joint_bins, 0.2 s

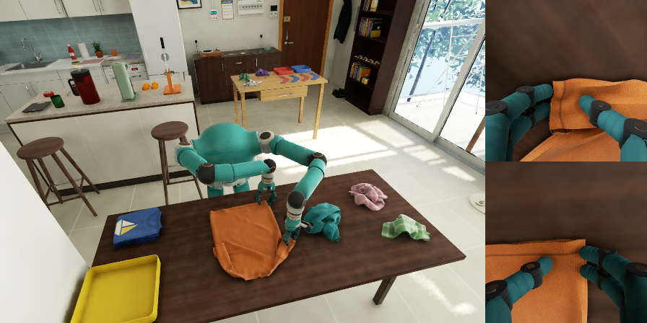R joints 136 15 -85 92 102 -85 15, 356 149 19, 1 -8 -100, 0 100 -8, 29, tips 0 -24 146, 12 22 146, -12 23 146. L joints 113 63 -72 84 -87 86 -1, 611 196 18, 5 -6 -100, 67 -74 8, 29, tips 0 23 146, 12 -23 146, -12 -23 147. Torso joints 310. Base. Camera 1272 -116 959, -81 14 -58, 20 98 -5

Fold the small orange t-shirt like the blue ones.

128 130 128 130 128 128 128 45 128 130 128 128 127 128 128 126 128 128 127 128 127 128 128 128 42 128 125 128 128 130 128 128 130 128 128 128 128 128
